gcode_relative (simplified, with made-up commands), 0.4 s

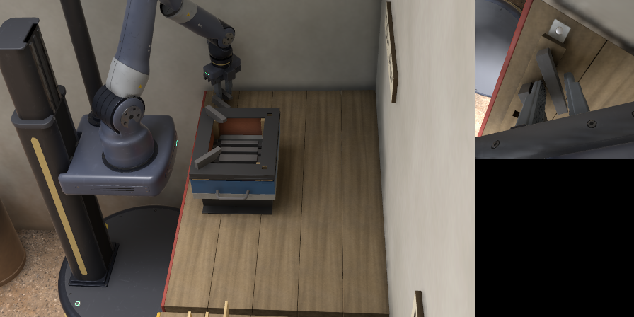R 300 277 49, -4 0 -100, 70 71 -3, 27. Base. Camera 641 -1453 1465, -13 71 -69, 99 11 -8

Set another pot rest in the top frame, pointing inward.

G91 G1 X0.0 Y0.0 Z0.0 A0.0 B0.0 C0.0 S0.0
